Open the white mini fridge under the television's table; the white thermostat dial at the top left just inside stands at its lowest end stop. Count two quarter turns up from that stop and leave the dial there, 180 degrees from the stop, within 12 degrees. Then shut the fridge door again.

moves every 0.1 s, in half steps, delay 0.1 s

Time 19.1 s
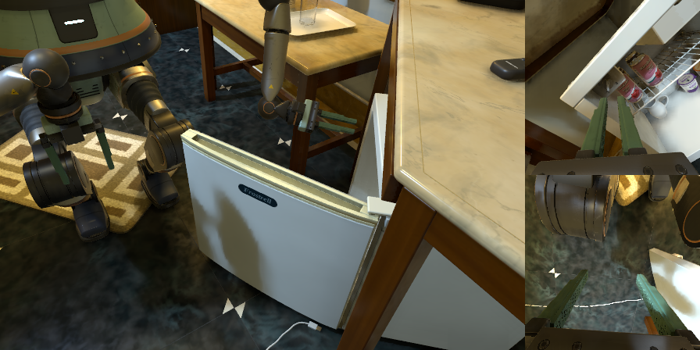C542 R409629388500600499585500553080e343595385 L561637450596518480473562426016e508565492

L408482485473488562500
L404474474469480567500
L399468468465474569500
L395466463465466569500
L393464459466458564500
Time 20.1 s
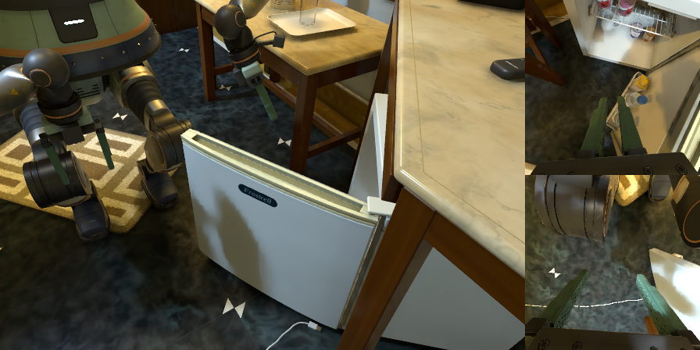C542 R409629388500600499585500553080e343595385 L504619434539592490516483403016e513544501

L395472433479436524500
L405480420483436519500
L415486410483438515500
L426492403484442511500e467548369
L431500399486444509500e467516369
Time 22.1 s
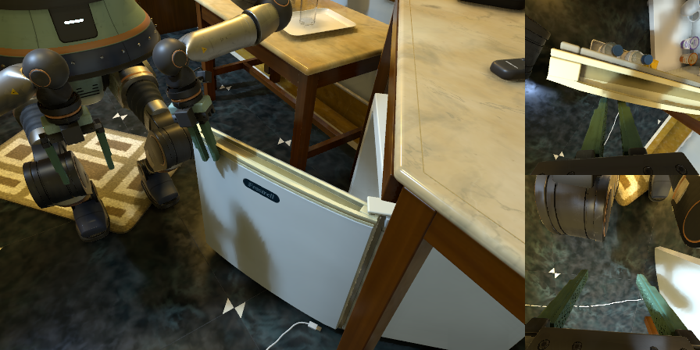C542 R409629388500600499585500553080e342595385 L473629407525596492592474472016e507566460

L569502581501500496500
L573502576499500494500
L577502571498500493500
L582502568498500493500
L587500561499500494500
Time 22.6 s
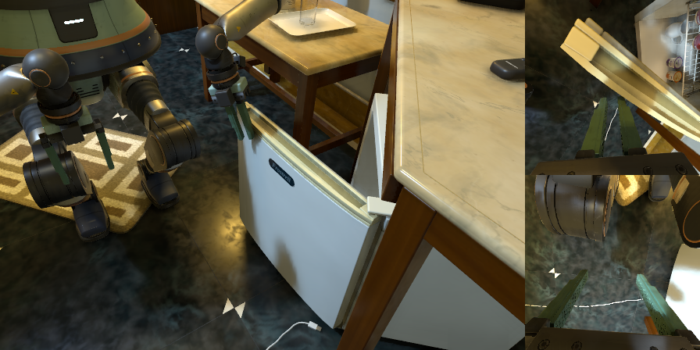C542 R409629388500600499585500553080e342595385 L495630430530595490591468473016e514551493

L593500556499498492500
L596500549499498492500
L599500545498500493500
L598498537498500493500
L594498529498500493500
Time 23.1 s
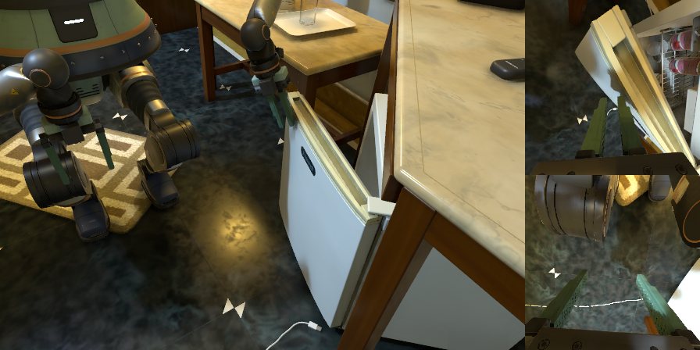C542 R409629388500600499585500553080e342595385 L521630442536592488589462474016e512537509

L587500521499500494500
L577500514
L570498508500500497500
L561498506498500496500
L553498503
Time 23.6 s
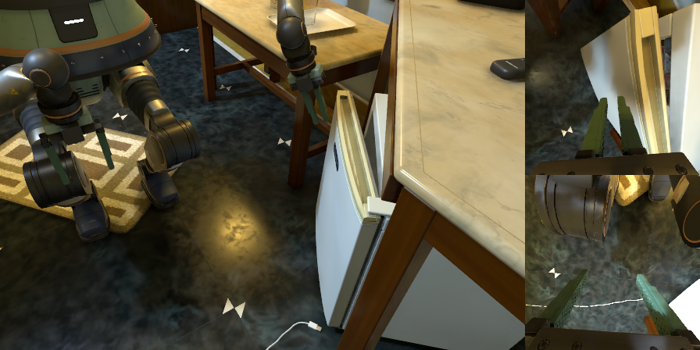C542 R409629388500600499585500553080e342595385 L541630446539591488587459474016e511535511

L547498501
L541500499
L536500500
L531500499
L526500499
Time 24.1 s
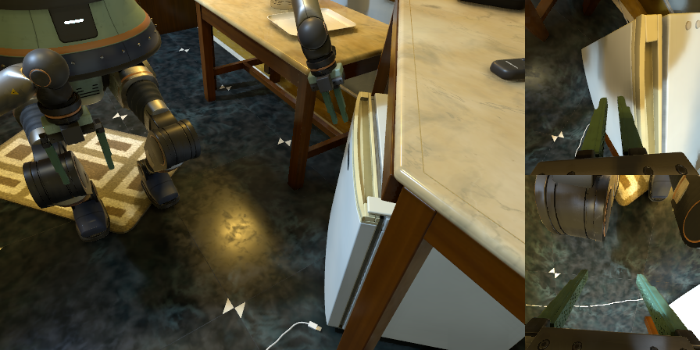C542 R409629388500600499585500553080e342595385 L553630446540591487587458474016e511535510

L516500499
hold
hold
hold
L484486501500500497540
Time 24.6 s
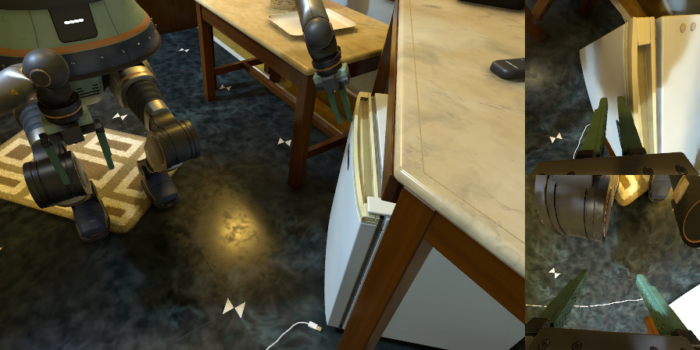C542 R409629388500600499585500553080e342595385 L555630445540591488587459474015e512536509

L466472502500500497540
L449462504500500500540
L439456504500500500540
L436454504500500500540
L441458505500500500532
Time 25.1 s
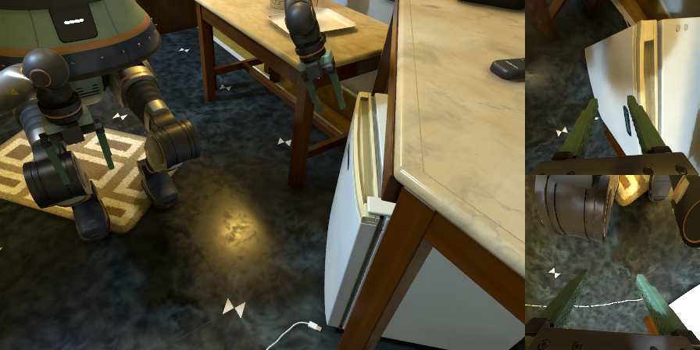C542 R409629388500600499585500553080e342595385 L541619446541590487587457474057e509529515

L455466503
L470476503
L484488501
hold
hold
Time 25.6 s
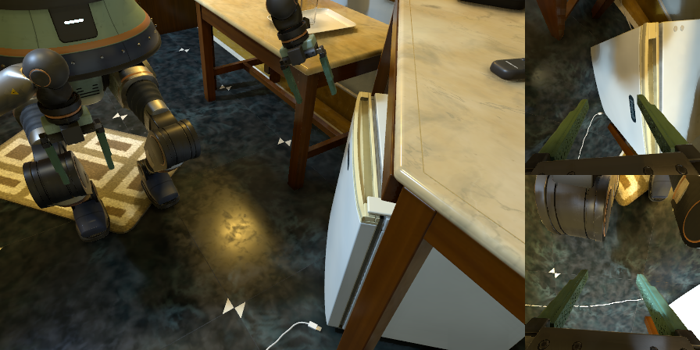C542 R409629388500600499585500553080e342595385 L534614447541590487587457474080e507526518

hold
hold
hold
hold
hold
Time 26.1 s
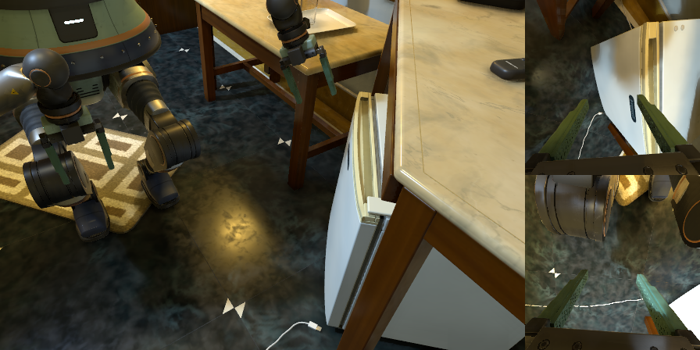C542 R409629388500600499585500553080e342595385 L534614447541590487587457474080e507526518

hold
hold
hold
hold
hold
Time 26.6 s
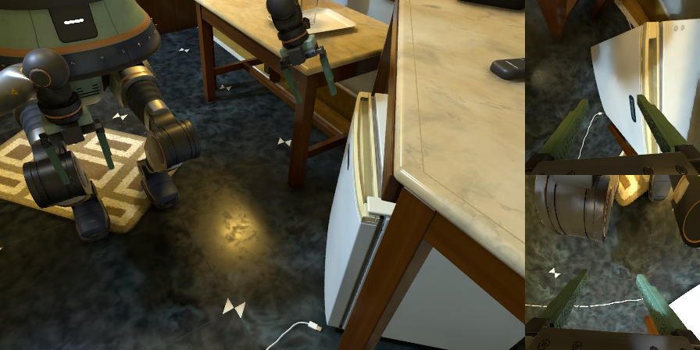C542 R409629388500600499585500553080e342595385 L534614447541590487587457474080e507526518

hold
hold
hold
hold
hold
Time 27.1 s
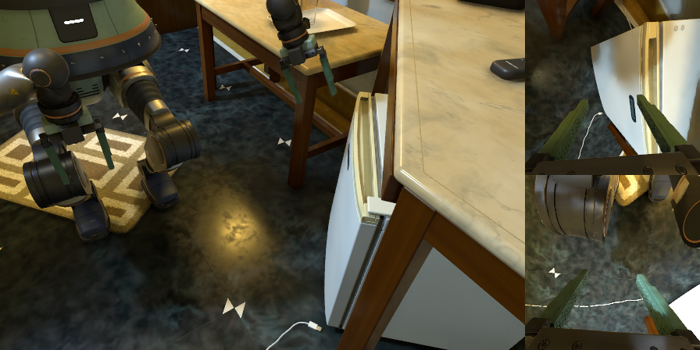C542 R409629388500600499585500553080e342595385 L534614447541590487587457474080e507526518

done
